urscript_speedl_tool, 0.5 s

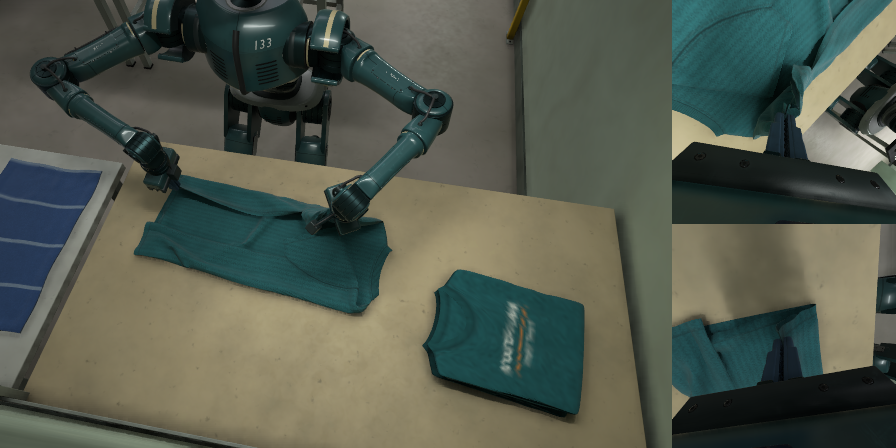R -451 1070 702, 3 99 14, 23 -14 96, 3. L 5 976 556, -14 91 39, -33 -42 85, 3. Base. Camera 1934, 0 88 48, 100 -1 0

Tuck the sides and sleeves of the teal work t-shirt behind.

speedl(in_tool([0.009, -0.022, -0.001, -0.07, 0.01, 0.00]), a=5) # right
rq_move(244) # right
speedl(in_tool([0.055, -0.091, 0.001, 0.08, 0.13, -0.31]), a=5) # left
rq_move(255) # left
set_base([0.000, 0.000, 0.000])
